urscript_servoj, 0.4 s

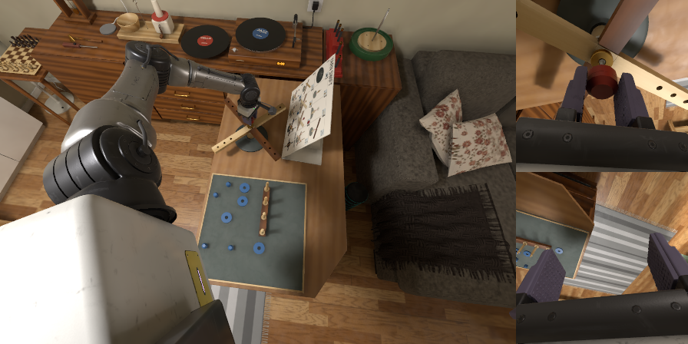R joints 89 46 -81 98 90 -98 52, 546 -252 513, 0 0 -100, 0 -100 0, 94. L joints 20 71 -52 81 75 -58 130, 381 580 161, 0 0 -100, -84 -54 0, 33. Torso joints 543. Base. Head 66 68. Camera 183 52 907, 16 35 -92, 91 -41 0
servoj([1.5538, 0.8107, -1.4201, 1.7109, 1.5777, -1.7094, 0.8997]) # right
rq_move(0) # right
servoj([0.3468, 1.2430, -0.9004, 1.4100, 1.3071, -1.0124, 2.2605]) # left
rq_move(167) # left
set_torso([0.543])
set_base([0.000, 0.000, 0.0000])
set_head([1.1505, 1.1809])

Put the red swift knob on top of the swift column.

servoj([0.3401, 1.2005, -0.9055, 1.3536, 1.2932, -0.9902, 2.2375]) # left
rq_move(255) # left
set_base([0.000, 0.000, -0.0003])
set_head([1.1486, 1.1810])
